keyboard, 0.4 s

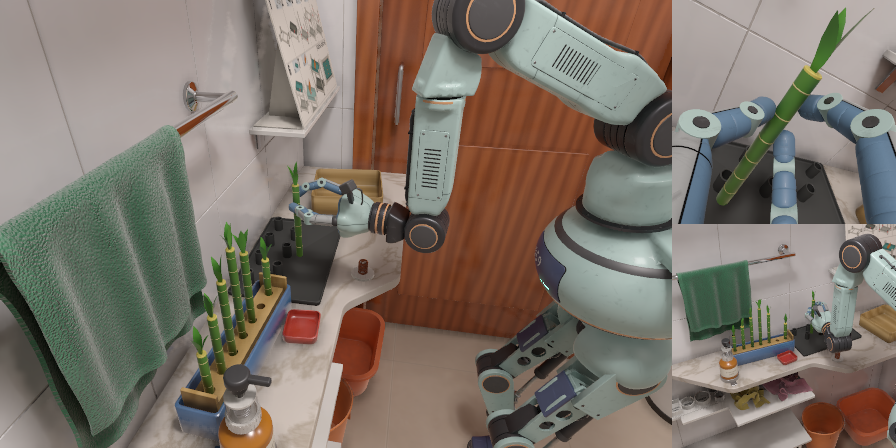R -69 398 742, -94 1 35, 35 0 94, 21, tips 0 -16 147, 17 11 148, -18 10 147. Base. Camera 594, 0 51 86, 100 -1 0

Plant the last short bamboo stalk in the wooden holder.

> d6 r14 s89 x15
